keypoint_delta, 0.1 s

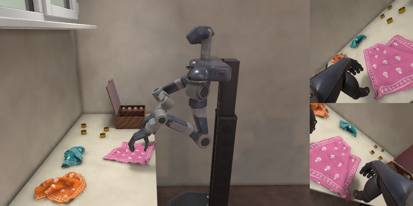R -39 645 1449, -2 100 1, -99 -2 16, 52, tips 15 13 124, 21 80 125, 4 81 126, -13 81 121, -27 83 109. L -89 645 1218, -4 100 0, 100 4 -8, 52, tips 15 -13 124, 21 -80 125, 4 -80 126, -12 -81 121, -28 -83 109. Base. Camera 1542, 0 29 96, 100 0 0

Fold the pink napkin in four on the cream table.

R470497497508500500499501499t500500500i500500500m500500500r500500500l500499500 L463497500508499500499501503t500500500i500500500m500500500r500500500l500500500 B500500500
